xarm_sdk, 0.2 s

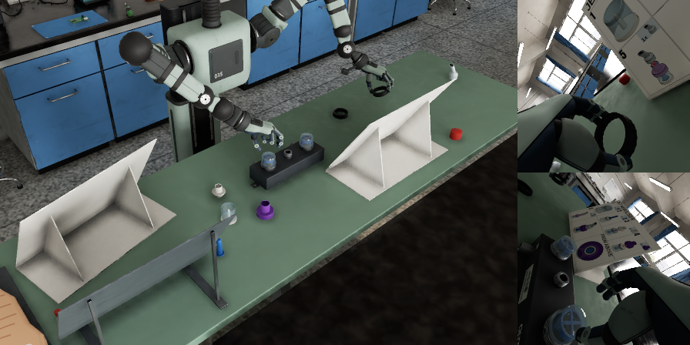R 459 -88 135, 16 21 -96, 59 76 26, 49, tips 12 7 105, 21 69 106, 5 69 106, -8 35 50. L 418 502 100, 28 15 -95, -82 -48 -32, 51, tips 12 -7 105, 20 -71 106, 5 -70 105, -8 -36 47. Base. Camera 1472 -967 1097, -60 50 -62, 64 77 0
right.set_servo_cartesian([459.5, -88.2, 134.7, 164.7, 0.1, 142.0])
right.set_gripper_position(519)
right.move_thumb(12.1, 7.3, 104.6)
right.move_index(20.8, 69.0, 105.5)
right.move_middle(5.2, 69.2, 105.7)
right.move_ring(-8.3, 34.8, 50.1)
left.set_servo_cartesian([417.8, 502.3, 99.8, -161.2, -0.6, -60.1])
left.set_gripper_position(540)
left.move_thumb(12.4, -6.7, 104.6)
left.move_index(19.9, -70.9, 105.6)
left.move_middle(4.9, -70.1, 105.2)
left.move_ring(-8.5, -35.6, 47.0)
base.move(0.0, 0.0, 0.0)

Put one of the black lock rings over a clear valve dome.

right.set_servo_cartesian([464.5, -74.2, 175.3, 163.8, 0.1, 134.0])
right.set_gripper_position(356)
right.move_thumb(12.1, 18.3, 104.6)
right.move_index(20.0, 63.8, 105.4)
right.move_middle(5.2, 63.4, 105.6)
right.move_ring(-8.4, 33.6, 55.9)
left.set_servo_cartesian([417.9, 502.3, 99.5, -161.3, -0.6, -60.0])
left.set_gripper_position(386)
left.move_thumb(13.3, -22.1, 103.5)
left.move_index(19.1, -63.0, 105.3)
left.move_middle(4.9, -63.3, 104.1)
left.move_ring(-8.5, -35.6, 46.9)
base.move(-0.2, 0.1, 0.0)
